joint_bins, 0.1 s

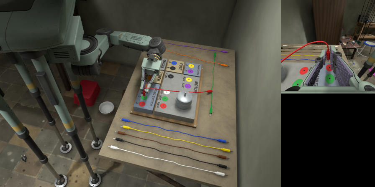R joints -85 73 85 133 30 70 67, 476 -110 132, -33 -91 -23, -94 34 2, 11. Torso joints 604. Base. Camera 405 -749 845, 5 65 -76, 100 -8 0

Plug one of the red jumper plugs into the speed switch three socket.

125 126 134 129 132 128 131 0 128 128 128 128
